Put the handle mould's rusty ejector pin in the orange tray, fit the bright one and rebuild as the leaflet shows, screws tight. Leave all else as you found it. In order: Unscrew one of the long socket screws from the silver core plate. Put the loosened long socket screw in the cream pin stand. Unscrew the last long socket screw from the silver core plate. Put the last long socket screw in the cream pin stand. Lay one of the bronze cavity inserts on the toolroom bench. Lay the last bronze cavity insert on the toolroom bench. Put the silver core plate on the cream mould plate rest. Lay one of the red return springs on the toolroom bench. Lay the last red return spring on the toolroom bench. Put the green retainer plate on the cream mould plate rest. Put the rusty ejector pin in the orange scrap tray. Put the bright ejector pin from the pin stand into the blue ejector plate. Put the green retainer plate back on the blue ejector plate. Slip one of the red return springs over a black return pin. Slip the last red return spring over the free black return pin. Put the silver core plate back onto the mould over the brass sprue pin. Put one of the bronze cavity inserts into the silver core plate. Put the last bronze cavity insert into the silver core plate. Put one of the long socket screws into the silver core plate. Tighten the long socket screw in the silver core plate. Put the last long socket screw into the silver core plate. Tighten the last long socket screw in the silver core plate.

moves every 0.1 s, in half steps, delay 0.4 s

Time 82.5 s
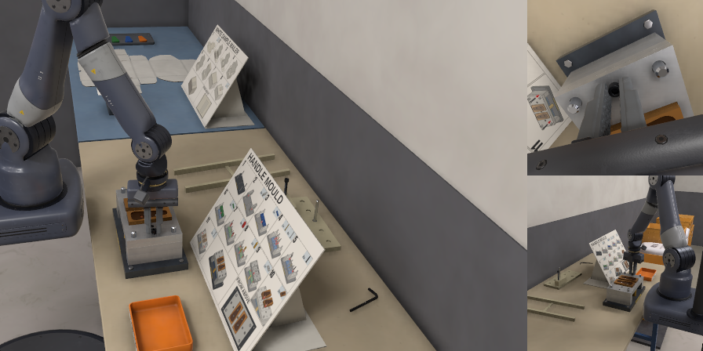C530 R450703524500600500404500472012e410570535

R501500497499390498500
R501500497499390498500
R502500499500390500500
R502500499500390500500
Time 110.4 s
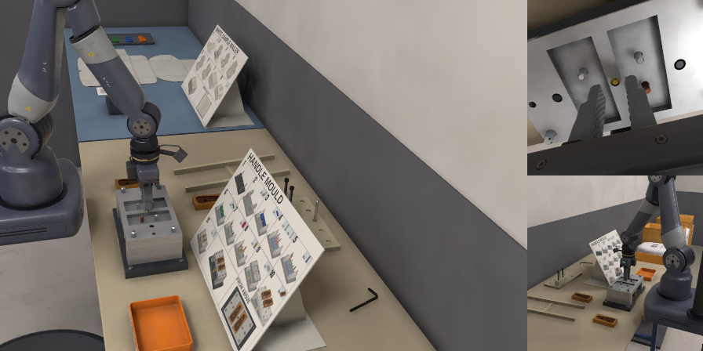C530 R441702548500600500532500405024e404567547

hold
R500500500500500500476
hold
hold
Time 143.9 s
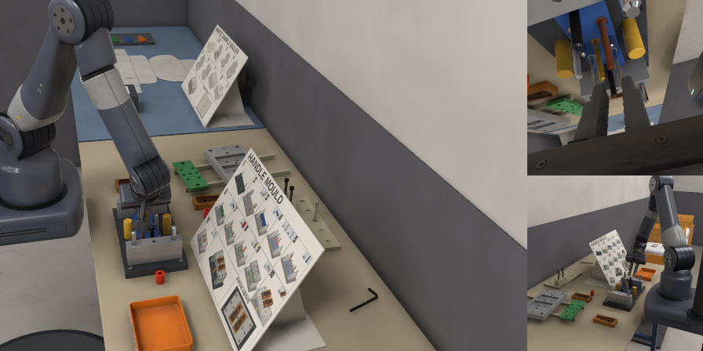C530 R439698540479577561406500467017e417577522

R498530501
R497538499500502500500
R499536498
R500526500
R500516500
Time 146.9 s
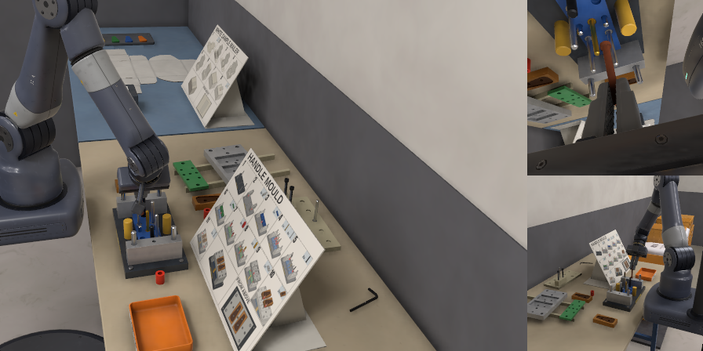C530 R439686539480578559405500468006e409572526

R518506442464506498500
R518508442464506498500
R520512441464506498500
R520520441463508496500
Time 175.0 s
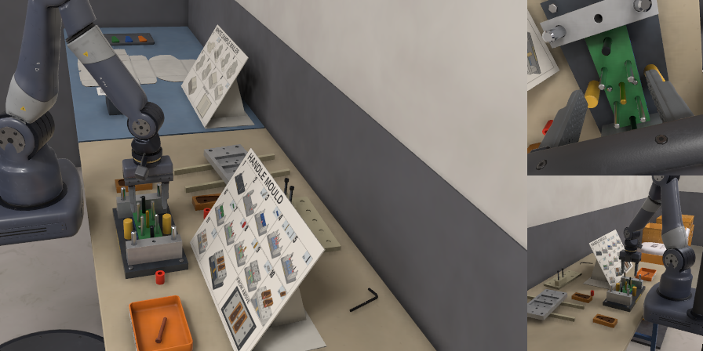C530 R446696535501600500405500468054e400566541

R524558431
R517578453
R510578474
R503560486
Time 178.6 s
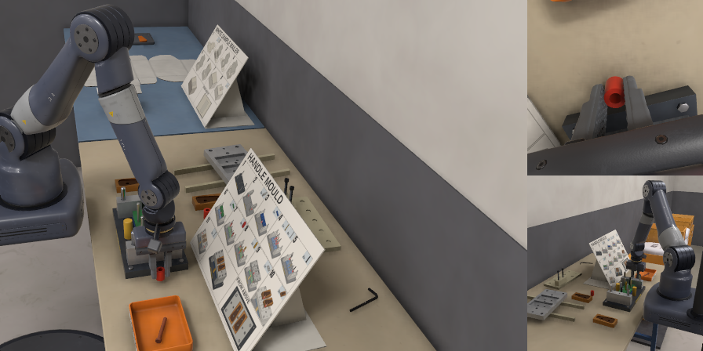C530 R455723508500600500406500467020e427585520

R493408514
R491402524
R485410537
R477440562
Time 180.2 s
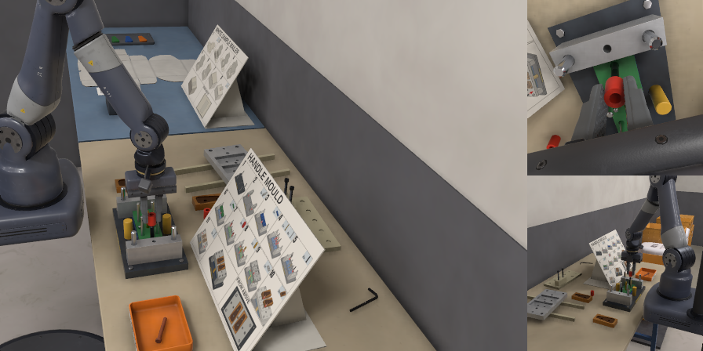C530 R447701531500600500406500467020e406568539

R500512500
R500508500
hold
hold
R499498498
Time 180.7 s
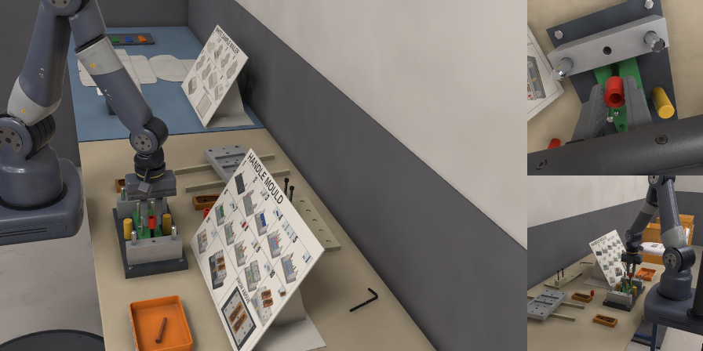C530 R447703531501600500405501468020e408569539

R499502498
R500516500
R500534500
R500542500
R499540498500498500500
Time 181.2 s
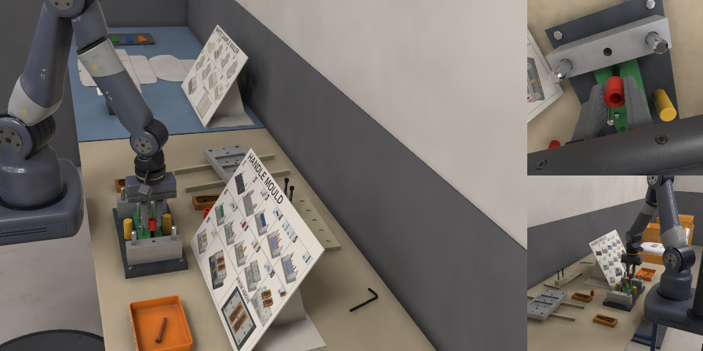C530 R447704531501600500405501468020e409569538

R499528498
R500518500500500500500
R498508501
hold
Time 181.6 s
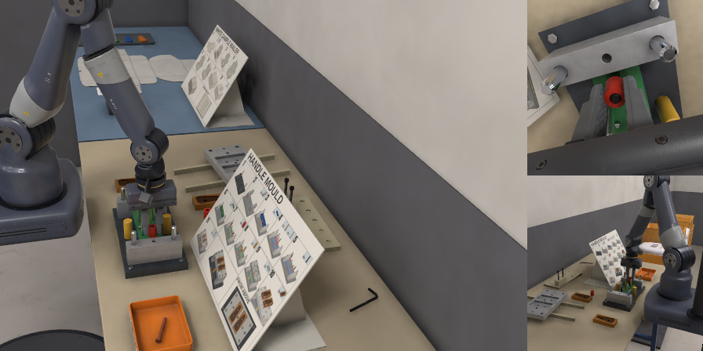C530 R447710531500600500405500468020e416573537

hold
R500500500500500500515
R500500500500500500512
hold
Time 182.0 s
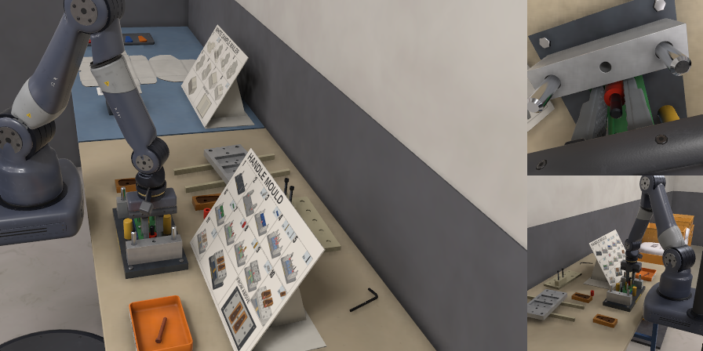C530 R447715531500600500405500467020e420576536

hold
R499488498
R497468499
R498446501
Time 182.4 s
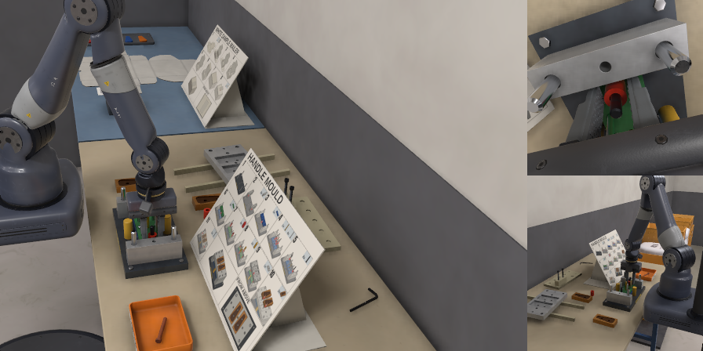C530 R447715531500600500405500467031e420576536

R498428501
R503430507
R513446520
R527468543
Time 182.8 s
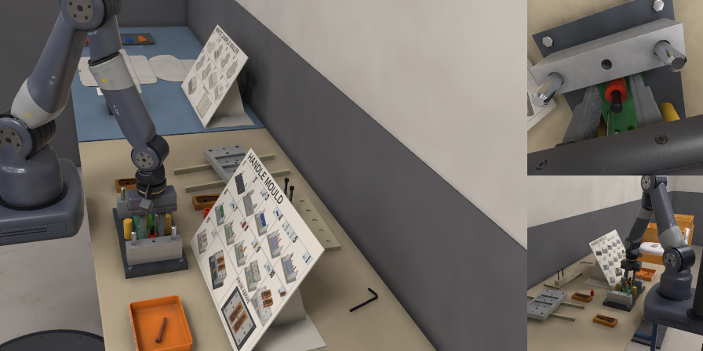C530 R447712531500600500405500467032e417574537

R541484565
R551494578
R554498584
R554504584
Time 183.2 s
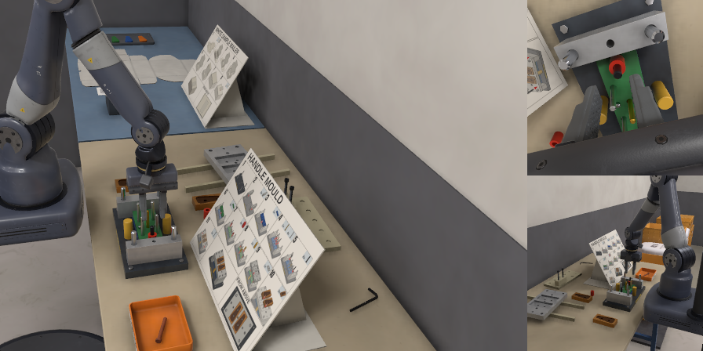C530 R449697534501600500405500467032e403567542

R554512584
R551528576
R545548570
R540562563
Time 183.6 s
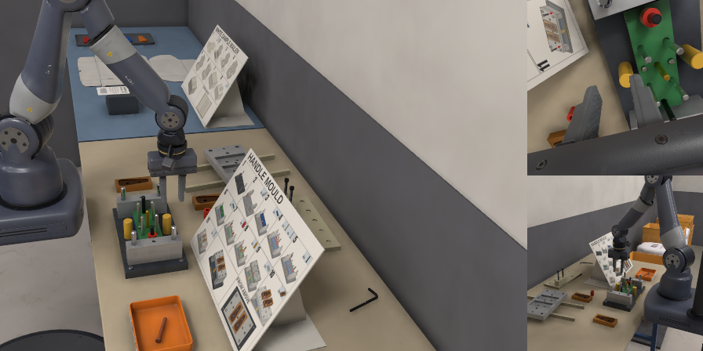C530 R459696549500600499405500467032e408569547

R535568557
R530560544
R520544531
R512526517
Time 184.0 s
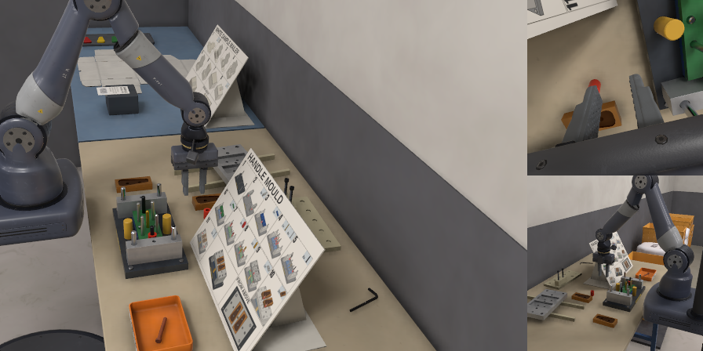C530 R470702567500600499405500467032e419575556

R503510507
hold
R499498498
hold
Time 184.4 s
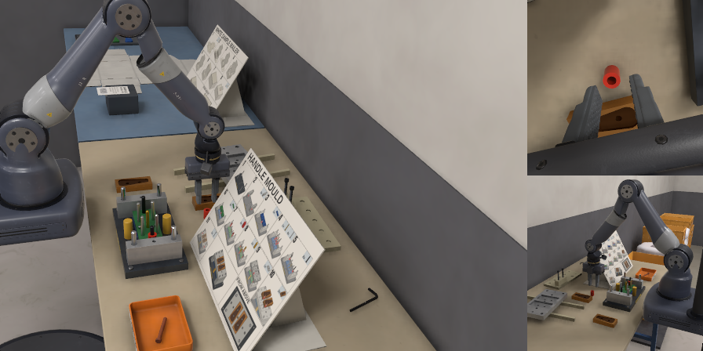C530 R477715577500600499405500467032e432586564

hold
hold
R497498499
hold
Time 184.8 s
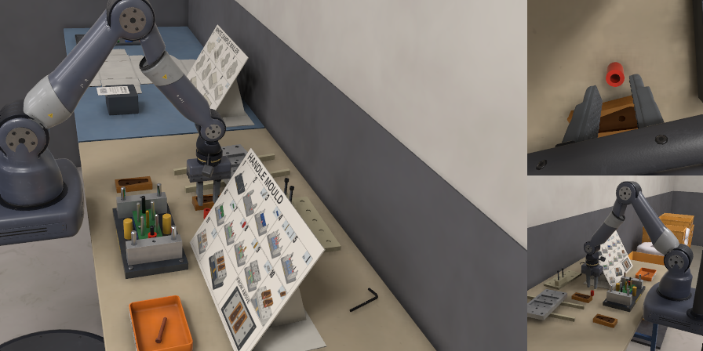C530 R477716578500600500405500467032e432586564

hold
R499498498
hold
R499502498
R499514498
R499528498
R499536498
R499536498
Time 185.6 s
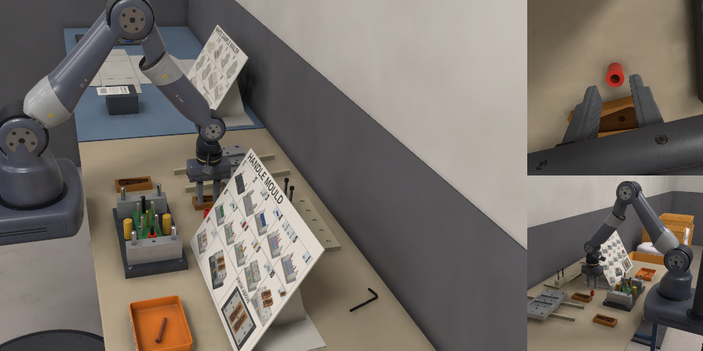C530 R477716578500600500405500467032e432586564

R499526498
R499514498
hold
R497500499
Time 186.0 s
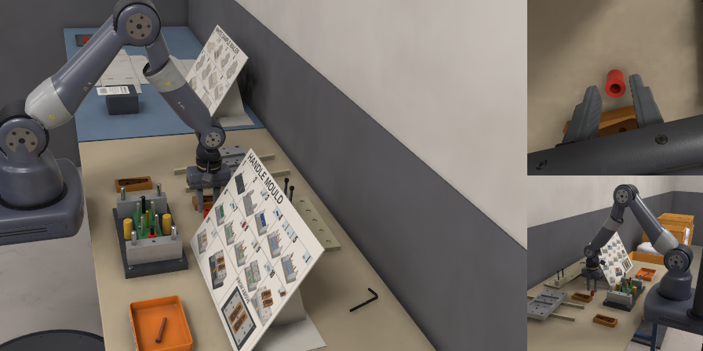C530 R477722578500600500405500467032e435590565

R497500499500500500468
hold
hold
hold
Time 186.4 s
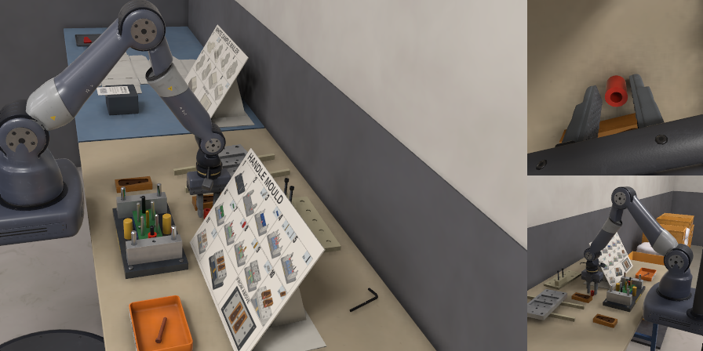C530 R477725578500600500405500467032e437592566

R499496498
R499492498
R499488498
R497488499
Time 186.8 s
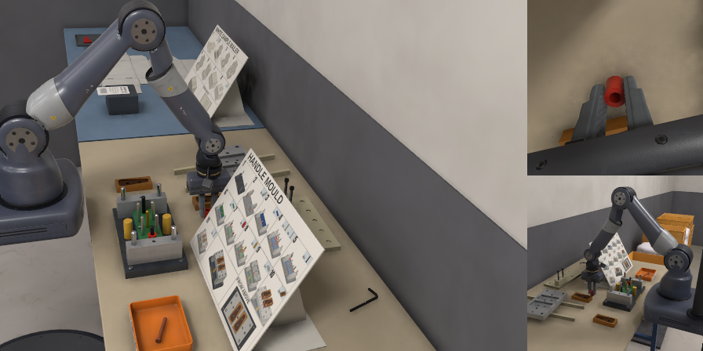C530 R477726578500600500405500467020e437592566

R497488499
hold
hold
hold
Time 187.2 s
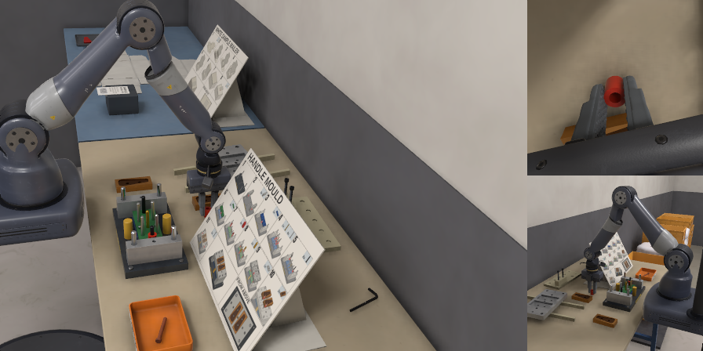C530 R477724577500600500405500467020e436591565

R492474497
R480450494
R464428487
R451414482
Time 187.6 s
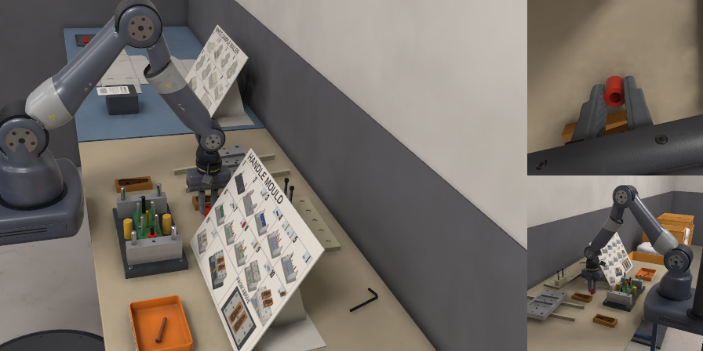C530 R477723577500600500405500467020e436590565

R443408479
R441414480
R438436479
R434462479
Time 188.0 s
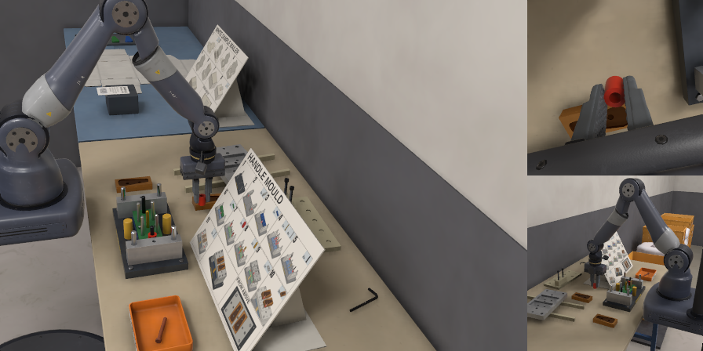C530 R472711576501600500406501467020e428583563

R419484474
R405496467
R410510467
R425520474
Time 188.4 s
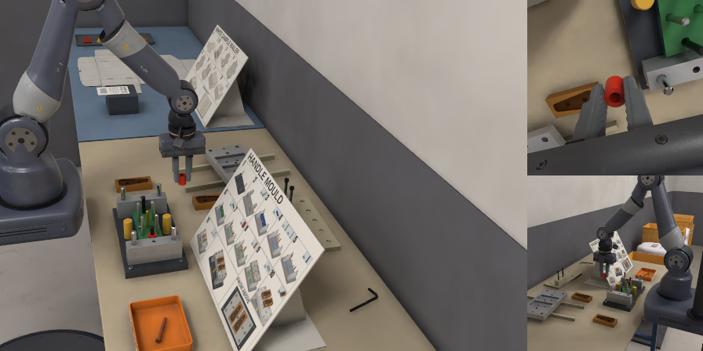C530 R459695571501600500406501467020e409570557

R457530486
R485534496
R497524499
hold
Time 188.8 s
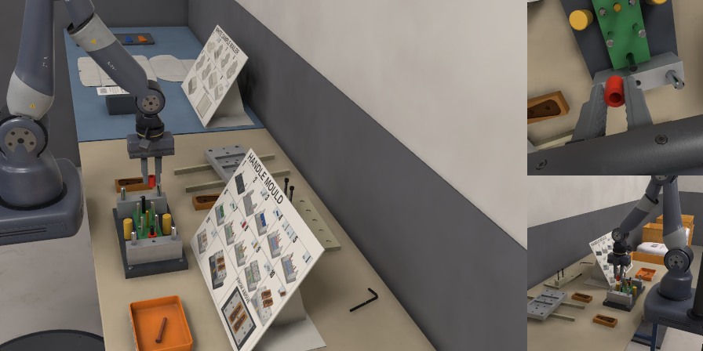C530 R440695565501600500405501467020e396565553

hold
hold
hold
hold
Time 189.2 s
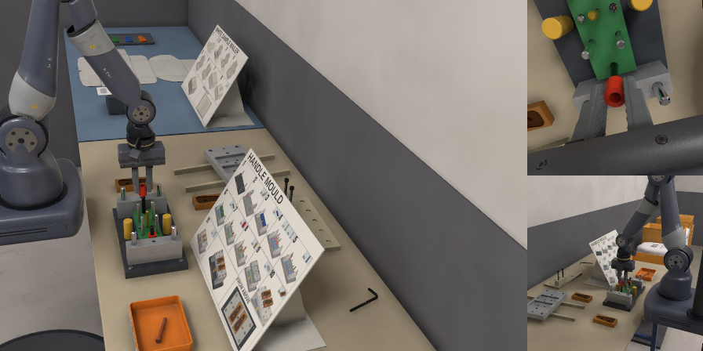C530 R436701564500600500405500467020e399566554

R502500499
hold
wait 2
R500506500
R500514500
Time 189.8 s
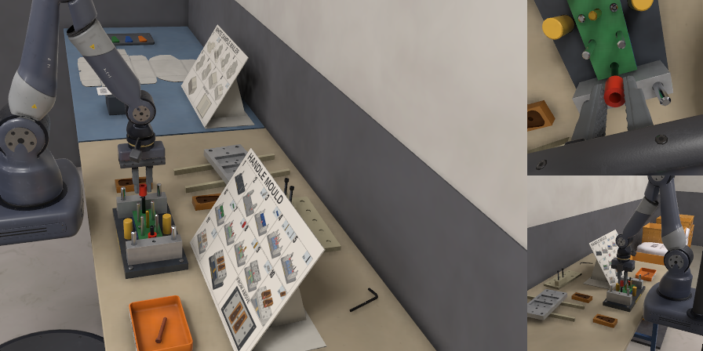C530 R436701564500600500405500467020e399566554

R500516500
R499514498
R499508498502500499500
hold
hold
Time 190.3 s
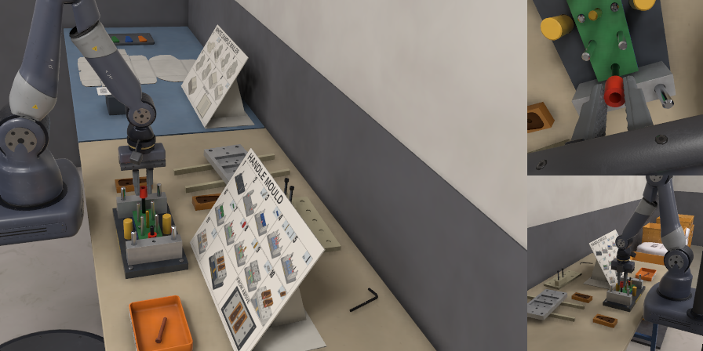C530 R436703564500600500405500467020e401566554

hold
R500518500
R500536500
R500542500
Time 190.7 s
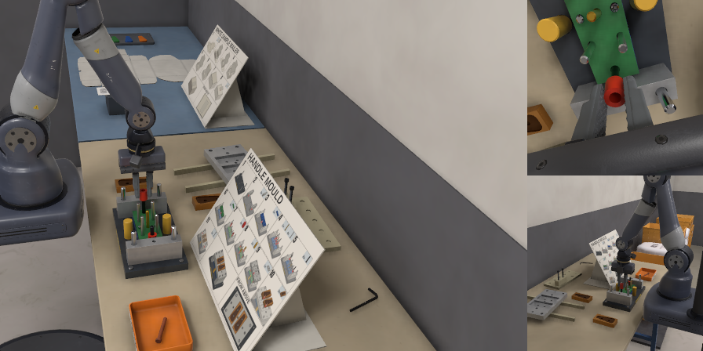C530 R436704564500600500405501467020e403567555

R499538498
R499530498
R499518498
R500506500
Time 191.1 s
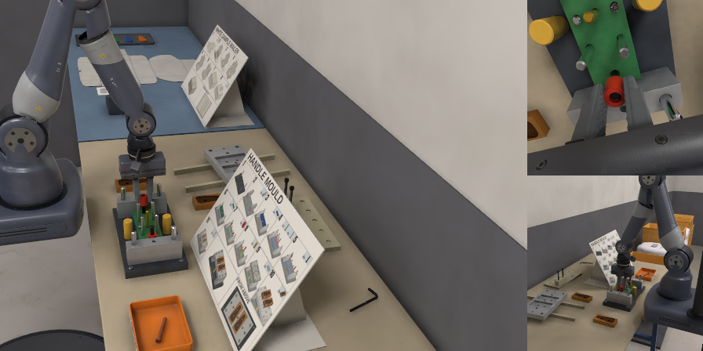C530 R436709564500600500405500467020e408569556

R500502500498500501500
hold
hold
R499502498502500499514
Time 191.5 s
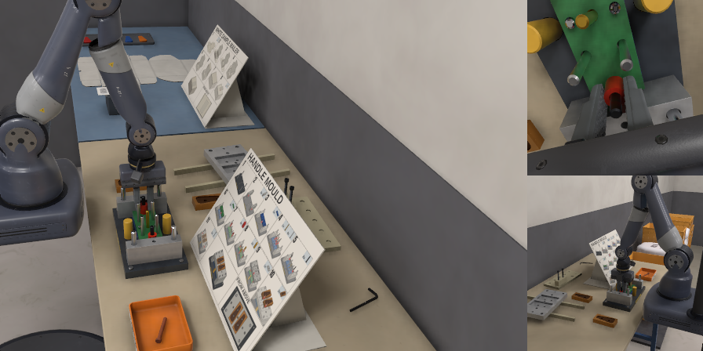C530 R436715564500600500405500467020e416574558

R499502498500500500512
R499502498500500500500
R500498500
R500494500
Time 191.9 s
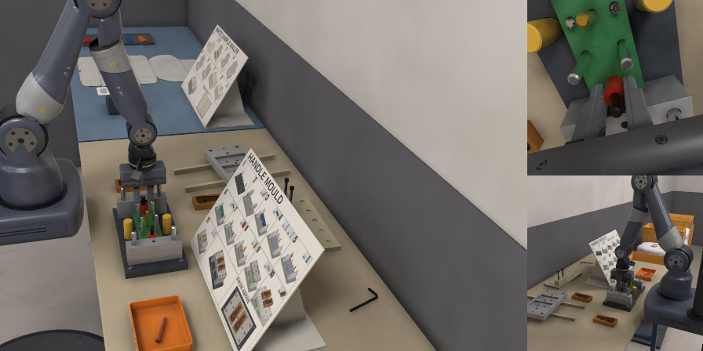C530 R436715564500600500406500467020e416574559

R500476500
R499454498
R497430499
R501420502500498500492
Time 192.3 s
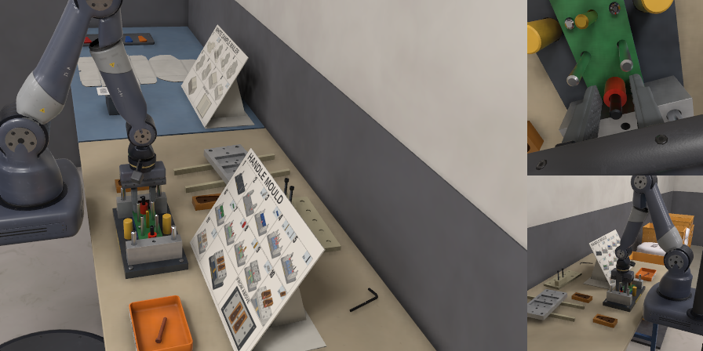C530 R436715564500600500405500467032e416574558

R510438513500490500500
R522460530500482500500
R534482544501472502500
R543494553501466502500
